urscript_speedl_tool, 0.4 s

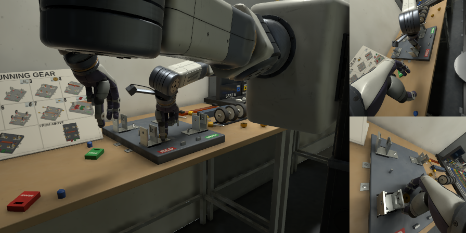R -46 292 875, 0 100 0, -1 0 100, 40, tips 15 20 124, 24 75 126, 6 74 125, -10 40 66, -21 39 59. L -166 164 627, 0 100 0, -13 0 -99, 54, tips 15 -12 124, 24 -82 126, 6 -81 126, -10 -41 66, -21 -39 59. Base. Camera 1164, -1 25 97, 100 2 0

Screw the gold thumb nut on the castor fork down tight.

speedl(in_tool([-0.013, -0.001, -0.039, 0.00, 0.00, -0.35]), a=5) # right
rq_move(148) # right
set_thumb([0.000, 0.000, 0.000]) # right
set_index([0.000, 0.000, 0.000]) # right
set_middle([0.000, 0.000, 0.000]) # right
set_ring([0.000, 0.000, 0.000]) # right
set_little([0.000, 0.000, 0.000]) # right
speedl(in_tool([0.000, 0.000, 0.000, 0.00, 0.00, 0.00]), a=5) # left
rq_move(110) # left
set_thumb([0.000, 0.000, 0.000]) # left
set_index([0.000, 0.000, 0.000]) # left
set_middle([0.000, 0.000, 0.000]) # left
set_ring([0.000, 0.000, 0.000]) # left
set_little([0.000, 0.000, 0.000]) # left
set_base([0.000, 0.000, 0.000])
